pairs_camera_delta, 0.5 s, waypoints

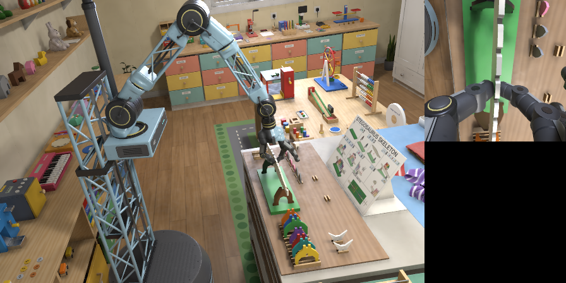R 288 82 1615, 22 84 49, 97 -23 -5, 0, tips 0 -12 175, 30 98 175, 0 10 177, -30 95 176. Camera 1071, -12 -87 -48

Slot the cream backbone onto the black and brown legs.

position x=+1 y=+11 z=+6 rotation rx=-0.3 ry=+0.3 rz=-0.4 thumb thumb_x=+0 thumb_y=+27 thumb_z=-16 index index_x=+0 index_y=+0 index_z=+0 middle middle_x=+0 middle_y=-42 middle_z=-28 ring ring_x=+0 ring_y=+0 ring_z=+0
